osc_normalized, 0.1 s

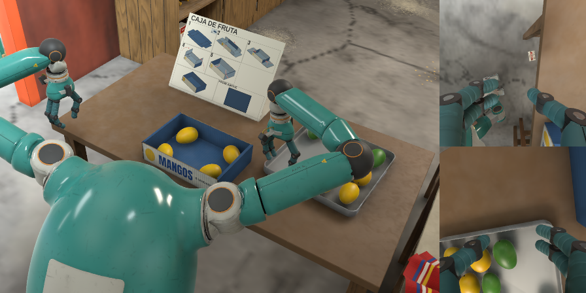R 447 -313 910, -3 -15 -99, 52 84 -14, 63, tips 0 -40 146, 12 40 147, -12 39 147. L 353 358 953, -1 -1 -100, 95 -30 -1, 39, tips 0 29 145, 12 -27 146, -12 -27 146. Base. Camera -627 -400 1839, 74 19 -64, 29 -96 5

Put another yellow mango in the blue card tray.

[0.040, -0.172, 0.001, 0.045, -0.001, 0.083, 0.00, 0.000, 0.000, 0.000, 0.000, 0.000, 0.000, 0.000, 0.000, 0.000, 0.000, 0.000, 0.000, 0.000, 0.000, 0.000, 0.37, 0.000, 0.000, 0.000, 0.000, 0.000, 0.000, 0.000, 0.000, 0.000, 0.000, 0.000, 0.000]
